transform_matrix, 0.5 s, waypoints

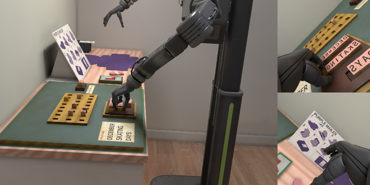R 475 -352 1100, 0 0 -100, 100 0 0, 81, tips 13 -10 103, 18 89 104, 3 90 105, -11 90 102, -24 88 86. L 401 302 848, -1 0 -100, -100 2 1, 11, tips 13 -22 105, 13 -54 105, 6 -38 52, -9 -36 47, -18 -35 43. Base. Camera 359 1654 1343, -2 -95 -30, -100 0 6
right matrix: 0.000 1.000 -0.002 0.475 1.000 0.000 0.000 -0.352 0.000 -0.002 -1.000 1.100; gripper: 0.081; thumb: 0.013 -0.010 0.103; index: 0.018 0.089 0.104; middle: 0.003 0.090 0.105; ring: -0.011 0.090 0.102; little: -0.024 0.088 0.086
left matrix: -0.025 -1.000 -0.010 0.401 -1.000 0.025 -0.003 0.302 0.003 0.010 -1.000 0.848; gripper: 0.011; thumb: 0.013 -0.022 0.105; index: 0.013 -0.054 0.105; middle: 0.006 -0.038 0.052; ring: -0.009 -0.036 0.047; little: -0.018 -0.035 0.043
base: 0.000 0.000 0.000

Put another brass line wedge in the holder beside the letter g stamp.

right matrix: 0.000 1.000 -0.001 0.476 1.000 0.000 0.001 -0.352 0.001 -0.001 -1.000 1.100
left matrix: -0.025 -1.000 -0.011 0.405 -1.000 0.025 -0.003 0.300 0.003 0.011 -1.000 0.869; gripper: 0.018; thumb: 0.013 -0.020 0.105; index: 0.012 -0.064 0.106; middle: 0.006 -0.037 0.057; ring: -0.009 -0.035 0.050; little: -0.018 -0.034 0.046
